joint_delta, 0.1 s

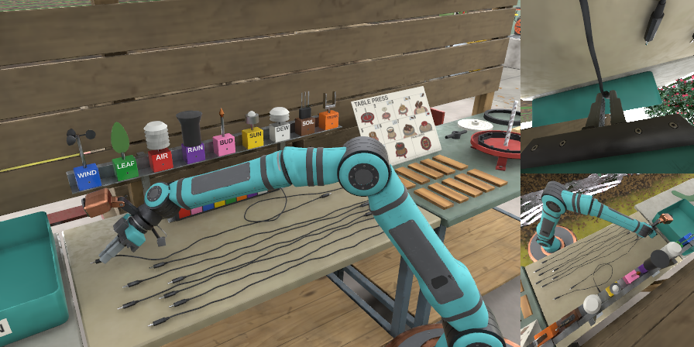R joints -46 29 80 56 36 -73, 684 805 70, 11 81 -58, -99 13 0, 10. Camera -346 925 768, 76 -47 -44, -54 -84 -4

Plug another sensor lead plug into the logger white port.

R507441545437449602490
